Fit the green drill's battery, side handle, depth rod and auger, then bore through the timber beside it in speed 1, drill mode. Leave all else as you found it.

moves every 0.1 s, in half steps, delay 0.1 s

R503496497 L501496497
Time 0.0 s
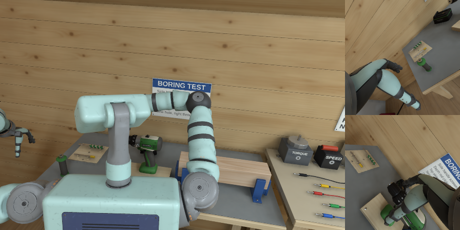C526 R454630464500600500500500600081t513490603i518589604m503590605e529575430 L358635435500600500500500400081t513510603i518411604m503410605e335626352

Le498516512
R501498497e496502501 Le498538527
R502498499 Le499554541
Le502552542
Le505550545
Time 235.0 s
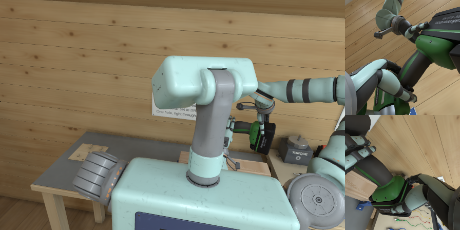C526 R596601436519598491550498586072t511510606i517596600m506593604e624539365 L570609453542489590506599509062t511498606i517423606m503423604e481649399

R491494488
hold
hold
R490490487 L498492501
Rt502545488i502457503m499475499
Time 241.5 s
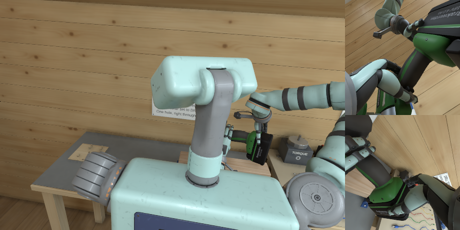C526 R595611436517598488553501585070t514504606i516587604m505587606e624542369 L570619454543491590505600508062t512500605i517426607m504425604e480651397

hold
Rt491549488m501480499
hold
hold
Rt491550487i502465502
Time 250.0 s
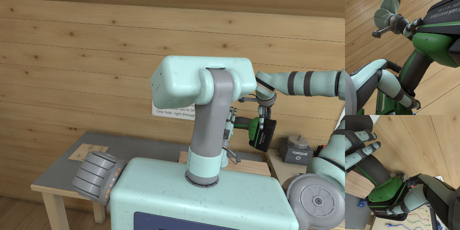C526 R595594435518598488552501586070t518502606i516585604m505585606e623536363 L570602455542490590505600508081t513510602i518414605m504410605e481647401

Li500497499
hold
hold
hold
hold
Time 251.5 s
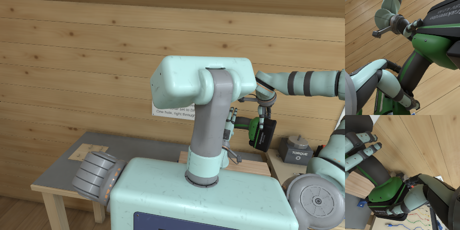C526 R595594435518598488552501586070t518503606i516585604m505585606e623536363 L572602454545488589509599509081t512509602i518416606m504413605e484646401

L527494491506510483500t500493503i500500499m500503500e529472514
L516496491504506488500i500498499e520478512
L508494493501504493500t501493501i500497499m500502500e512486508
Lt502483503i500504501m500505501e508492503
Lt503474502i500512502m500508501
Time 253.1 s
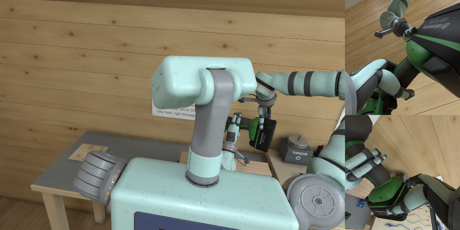C526 R595594436518598488552501586070t519502606i517585604m505584606e623536363 L577601454549480585522597511045t512488605i517427607m504435605e488640405

R497446493 L496454495e501476519
R497432493 L498454494
R497434493 L498456494
R497440493 L498458494
R498442494 L500460494
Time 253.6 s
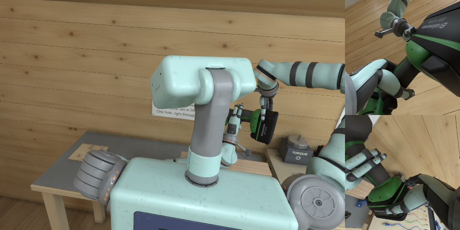C526 R595583436518598488552501586070t520502606i517585605m505584606e621533360 L577591454549480585522597511046t513488605i517425607m504434605e488636408

R500438494 L500460494
R499436492 L500460494
R499446492 L500466494
L494470496t497460490
hold
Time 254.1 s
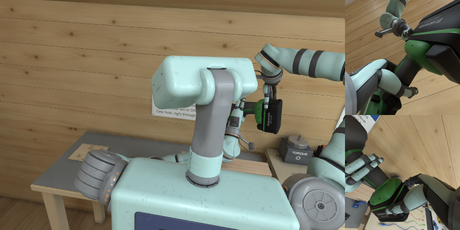C526 R595573435519598489552500586070t520502606i517585605m504584605e619530358 L578584453549480585523597510045t521489605i515426607m504435605e490634409

R492488497
hold
R499506492t498534497i500475502m500487500
R500504489t499508500i500494501m500497500
R501492491t500499500i500501500m500501500
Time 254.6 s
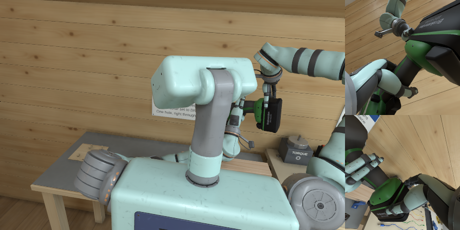C526 R595574436519598489551499586070t520502606i517585605m504584606e619530359 L578584454549479585523597510045t520489605i515427607m504435605e490634409

R497486493t500499500i500501500m500502500
R495484493t499499500i500503500m500502500
R490472497t500499500i500502500m500502500
R488456498t498493498i500506498m500506498
R491438495t496485495i500510495m500512495
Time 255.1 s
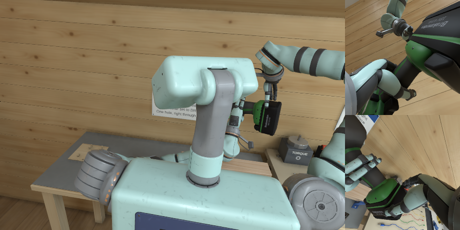C526 R595570436518598489552500586077t520498605i517589604m504587605e617529358 L577584454549478585522597512046t514490605i516429608m504435605e489634409

R502428488t496481492i501514492m500516491
R528434472t496480489i501516489m500515490
R550450458t496484489i501513490m500513490
R556464456t497490492i500508493e535514469
R545474463t498495495e530516479
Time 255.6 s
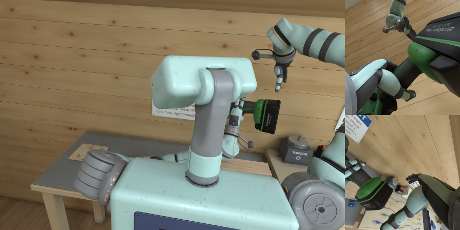C526 R602555431518598489552500586081t514472593i518608592m504608593e620528350 L577584454549478585523597512046t514491605i516429608m504435605e489633409

R526482474e518512491
R509488486t500499498
hold
hold
hold
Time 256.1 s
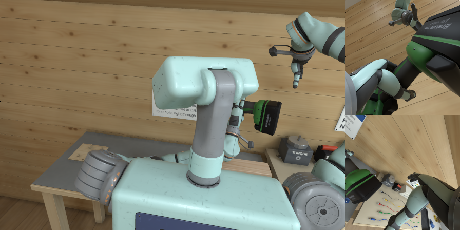C526 R608552427518598489552500586081t513469589i518610590m504610591e623529348 L577584454549478585523597512046t514491605i516429608m504435605e489634409

hold
hold
L490478497499500507500
L478470500501498513500
L457470506503496525500e444482533
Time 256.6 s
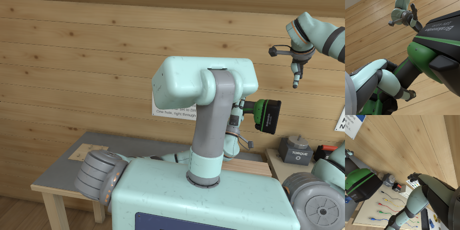C526 R609552427518598489552500586081t513469589i518610590m504610591e623529348 L577582454549478584520597513046t514491605i516429608m504435605e486633411

L439476509507496534500e415478540
L429472511509496539500e400474540
L426476510510494541500e396466535
L428484507513494542500e393456528
L429494507513496542500e390450520
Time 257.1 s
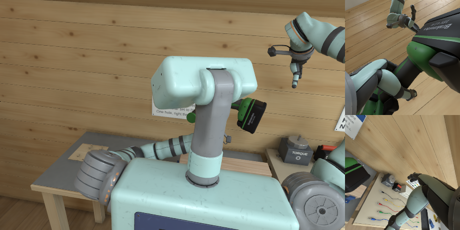C526 R608552427518598489552500586081t513469589i518610590m504610591e623529348 L560580457551486585488597523047t517492605i516429608m504435605e460626420

L426502510510494541500e389444512
L423508511510494541500e389438503
L419516513511494543500e389434492
L417522514511494543500e394434482
L417524514511494543500e403432474
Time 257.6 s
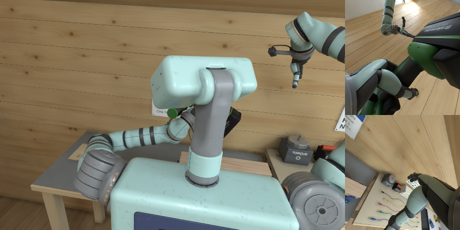C526 R608552427518598489552500586081t513469589i518610590m504610591e623529348 L539586461550493586453582533047t522492605i516429608m504435605e430613418

L417524514511494543500e414432468
R501496491 L419524513511494543500e421434463
L420524515509494544500e430438459
L420526515511492543500e440440457
L422528514511492543500e448448456
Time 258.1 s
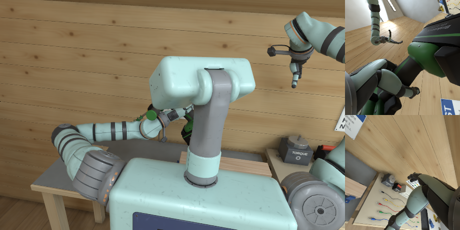C526 R608552427518598489552500586081t513469589i518610590m504610591e623529348 L517596465547500589426555539047t525491605i516429608m504435605e409601406

L423536513508494542500e457462457
L426544514507494540500e466468462
L430552513508494536500e475472469
L434556513507496534500t492459491m500499500e482472477
L436558513507496534500e486470482
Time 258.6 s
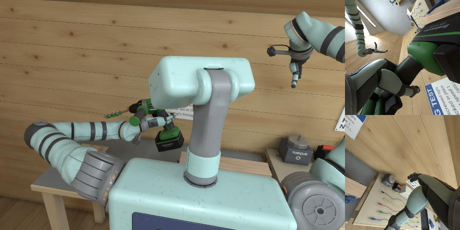C526 R608552427518598489552500586081t513469589i518610590m504610591e623529348 L497612468541504591412526539046t527490605i516427608m504435605e399594396

L437560510507494534500e490476485
L438558507505496535500
L442554506505496535500
L456548503503496529500
L471538498500498522500
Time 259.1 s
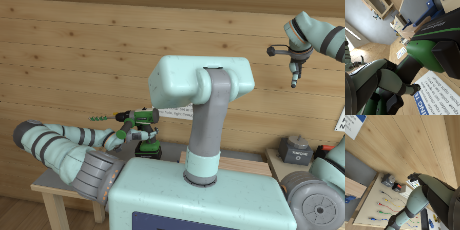C526 R607552427519598489552500586081t513469589i518610590m504610591e623529348 L479632472536505593407500536045t530488604i516425607m504435605e397593392

L488528496
L500520496497498510500
L506508493497500510500
L505496491
hold
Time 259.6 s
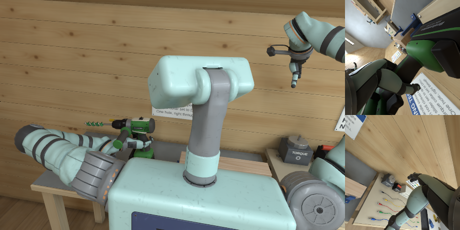C526 R608552427519598489552500586081t513469589i518610590m504610591e623529348 L475641473535506593407496536045t530487604i516424607m504435605e398596393

L503488492
hold
hold
L512498493496500512500
L519510494496500517500
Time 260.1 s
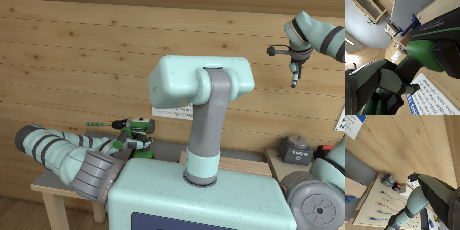C526 R607552427519598489552500586081t513469589i518610590m504610591e623529348 L475641473535506593407496536045t530487604i516424607m504435605e398596393

L522514496496502517500
L520512496496502517500
L517510495495502515500
L510508494496502512500
L507504491
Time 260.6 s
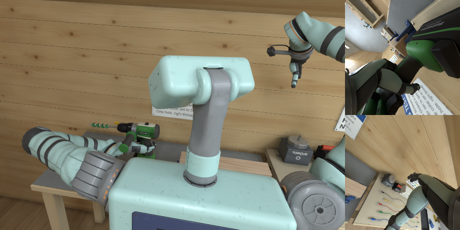C526 R608552427518598489552500586081t513469589i518610590m504610591e623529348 L480648474535510593408489536045t530486604i516423607m504435605e400600396

L503502490
L503500492
L504506494t496471495i501522501
Lt497490500i500507501
Lt500501500i500501500
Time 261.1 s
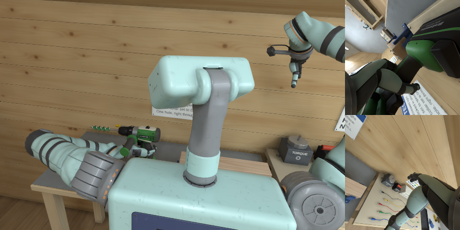C526 R608552427519598489552500586081t513469589i518610590m504610591e623529348 L480652474536510593408487537046t530487604i516422607m504435605e401602397

Li500500501m500498500
Lt499500500i500500501m500497500
L501498493t498500500i500499500m500497500
Lt498499501i500502501m500498500
Li500505501
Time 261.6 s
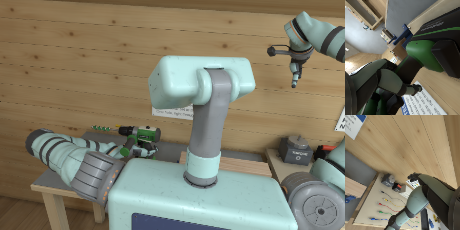C526 R608552427518598489552500586081t513469589i518610590m504610591e623529348 L481653474537510592408487538056t531492604i516416606m504432605e402602397

hold
Lt498495501i500504501
hold
Lt498494500i501503501
Li501505501
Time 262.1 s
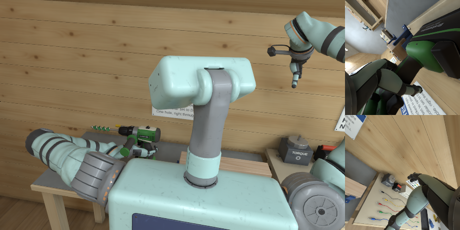C526 R608552427518598489552500586081t513469589i518610590m504610591e623529348 L480653474536511593408486537056t530493605i515417606m504431605e401602397

Lt499495500i501505501m500498500
L500496496499498498500
L500498494500496494500
L499500492499496487500t492505502i502498500m500490501
L501502491501496480500t487505501i502495499
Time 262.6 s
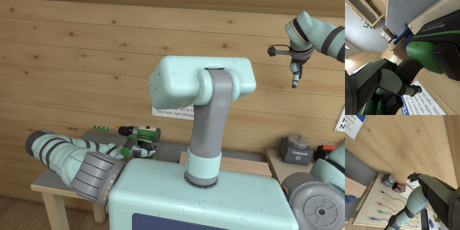C526 R608552427518598489552500586081t513469589i518610590m504610591e623529348 L480653473535509593407492536059t528494605i516419606m504427605e401604397

L501504491502494478500t484512499i502494498m500487500
L500502489502496478500t485509497i502495498
L497502488502496478500t487513495i501495498m500491500
L495502483502496482500t496508497i500495498
L491500467501498491500t503504500
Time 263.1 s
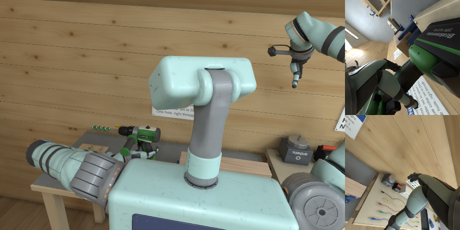C526 R608552426518598489552500586081t513469589i518610590m504610591e623529348 L479654471533501594406510533081t507511602i518415605m503411605e401612394

L486498454t505500501
L480498445t504499501
L473498444
L467498440502500499500
L463498439
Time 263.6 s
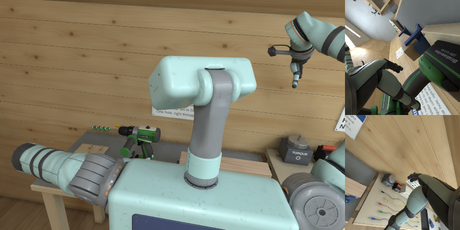C526 R608552426518598489552500586081t513469589i518610590m504610591e623529348 L473654456532500595406511532081t513511603i518414605m503411606e395608385

L466498447
L472498457
L480496471
L490496485
L497498493
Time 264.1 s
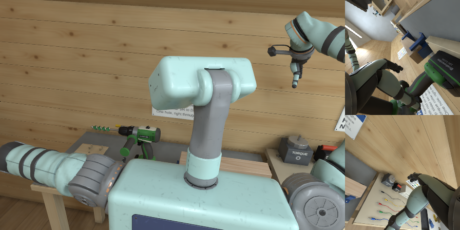C526 R608552426518598489552500586081t513469589i518610590m504610591e623529348 L466654446533500595406511532081t513511603i518414605m503411606e391603379

hold
hold
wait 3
L504496500
L506498500
L504498499
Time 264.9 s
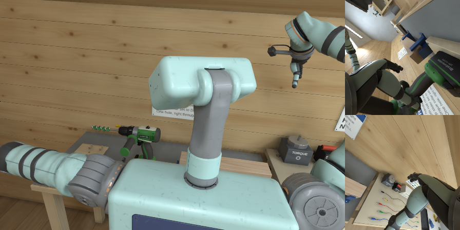C526 R608552427518598489552500586081t513469589i518610590m504610591e623529348 L467655446533500595406511532081t513511603i518414605m503411606e391603379

hold
hold
hold
hold
hold
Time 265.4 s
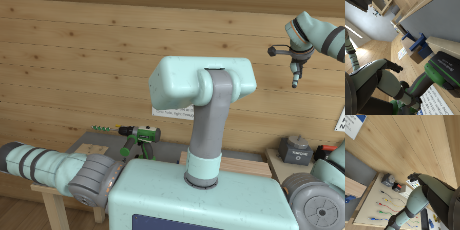C526 R608552426518598489552500586081t513469589i518610590m504610591e623529348 L467655446533500595406511532081t513511603i518414605m503411606e391603379

hold
hold
hold
hold
hold
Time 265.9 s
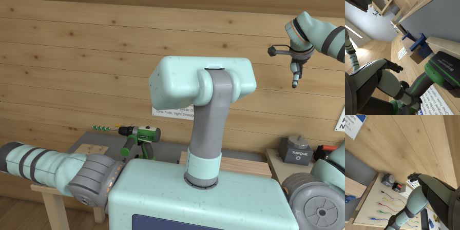C526 R608552427518598489552500586081t513469589i518610590m504610591e623529348 L467655446533500595406511532081t513511603i518414605m503411606e391603379

done
